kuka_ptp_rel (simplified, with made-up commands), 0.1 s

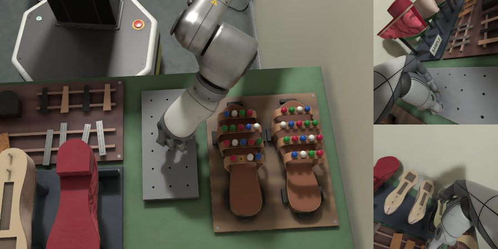R joints 87 30 -58 91 -125 95 -108, 631 56 301, 0 0 -100, 100 0 0, 104, tips 9 -10 133, 25 112 135, 7 113 135, -11 113 131. L joints 6 53 -7 107 69 -62 -23, 563 427 16, 4 -3 -100, -77 64 -5, 0, tips 18 -40 123, 19 -61 124, 7 -47 74, -11 -44 66. Torso joints 746. Base. Camera 862 483 839, -37 -5 -93, -9 100 -2

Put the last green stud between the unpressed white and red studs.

L: PTP_REL {A1 0.10, A2 0.30, A3 0.20, A4 0.37, A5 0.20, A6 -0.30, A7 0.38}
